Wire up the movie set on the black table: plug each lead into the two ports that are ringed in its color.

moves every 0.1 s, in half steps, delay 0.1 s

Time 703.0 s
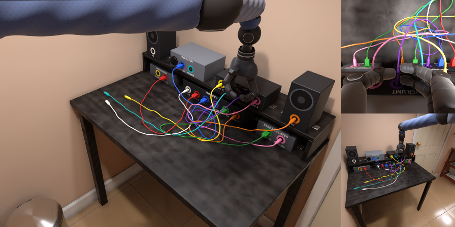C536 R570655488502600501436500577012t500482658i515516659m485517659e519535394

Rm500501500
R495492496t500501500
R492478494m500499500
R482464494500498500500
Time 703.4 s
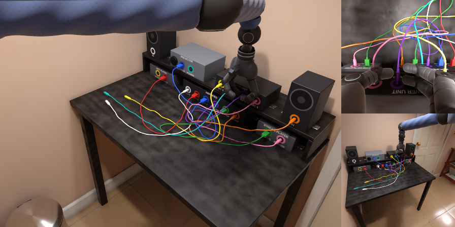C536 R569654488502600501436500577019t500479659i515520660m485520660e519535393

R457456499500488500500
R431456509500478500500
R415464520500470500500
R410478530502466501500
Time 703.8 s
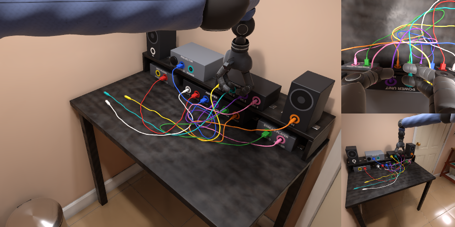C536 R559646489502600502427500569018t500479659i515520660m485520660e521532387

R412488537500464500500
R413492539500464500500
R415494540502464501500
R419494538502466501500
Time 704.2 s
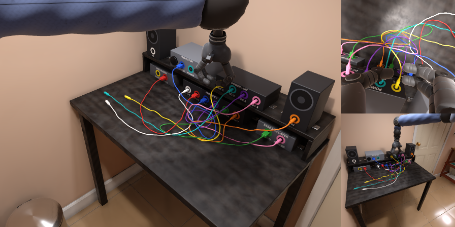C536 R542644497502600503413501549018t500479659i515520660m485520660e520533390

R418494540500466500500
R417496541500464500500
R418500540500464503500
R418502540500464503500e486508547
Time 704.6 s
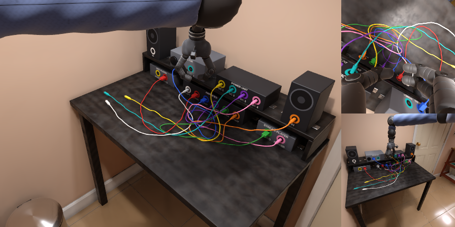C536 R524643506502600504403501524018t500479659i515520660m485520660e518534396

R416500538500466500500e484502546
R415500537501466498500e483506550
R415502537502464501500
R415506537502464501500
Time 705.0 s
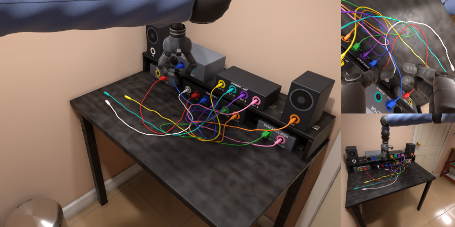C536 R504645516500600504400501494018t500479659i515520660m485520660e514536408

R416510535502466501500
R415512537500466500500
R415514537500464500500
R415514537502464501500
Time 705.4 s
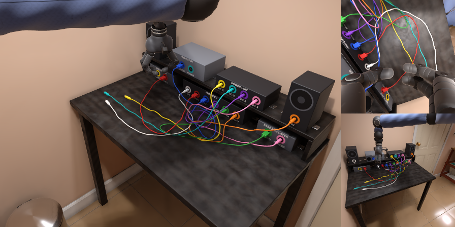C536 R487647523499600504404500471018t500479659i515520660m485520660e511538416

R415516537502466501500
R415518537502466501500e467510558
R415518537502464501500
R417516537502466501500
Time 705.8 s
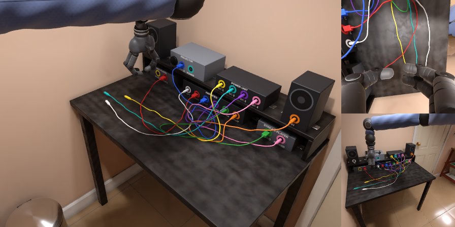C536 R467652533497600504418500443018t500479659i515520660m485520660e502541431

R427518531500470500500
R439514526500474500500
R455508518502482501500
R471504510502488501500
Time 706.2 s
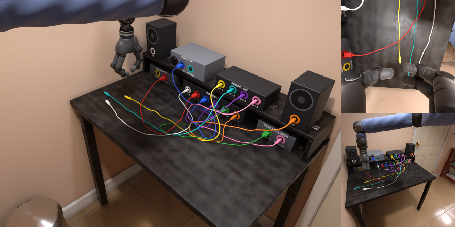C536 R453656540496600503431500428018t500479659i515520660m485520660e497543440

R488498503
hold
hold
hold
